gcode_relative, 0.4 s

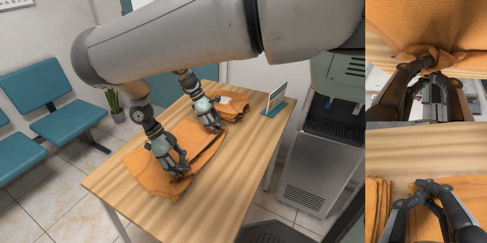R 423 -128 48, -57 -4 -82, -6 100 0, 0, tips 0 0 141, 23 -12 140, 0 13 151, -23 -12 141. L 406 142 56, -56 -3 -83, 5 -100 1, 0, tips 0 5 141, 23 7 141, 0 -12 149, -23 12 141. Base. Camera 84 481 618, 52 -60 -61, -79 -60 -8

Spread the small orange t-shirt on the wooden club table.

T1 G91 G1 X-11.4 Y-0.4 Z7.9
T2 G91 G1 X-19.5 Y-2.0 Z15.1 A-0.2 B-1.9 C0.5 S0.0
